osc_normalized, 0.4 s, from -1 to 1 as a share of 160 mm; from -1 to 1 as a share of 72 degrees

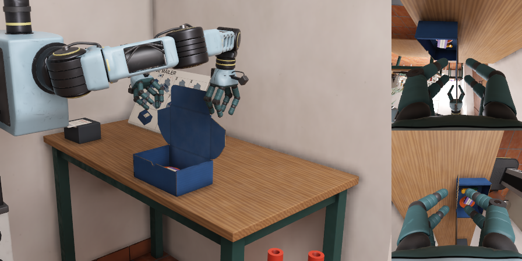R 597 -172 259, -1 9 -100, -100 -3 1, 30, tips 19 -23 131, 19 23 131, -19 23 131, -19 -23 131. L 585 173 224, 2 -71 -71, 100 4 -1, 30, tips 19 24 131, 19 -23 131, -19 -23 131, -19 23 131. Base. Camera -407 -1219 611, 63 73 -28, 76 -65 0

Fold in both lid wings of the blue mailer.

[0.004, 0.023, -0.295, 0.000, 0.000, 0.000, 0.47, 0.000, 0.000, 0.000, 0.000, 0.000, 0.000, 0.000, 0.000, 0.000, 0.000, 0.000, 0.000, 0.013, -0.206, -0.205, 0.001, 0.000, -0.007, 0.45, 0.000, 0.000, 0.000, 0.000, 0.000, 0.000, 0.000, 0.000, 0.000, 0.000, 0.000, 0.000, 0.000, 0.000, 0.000]
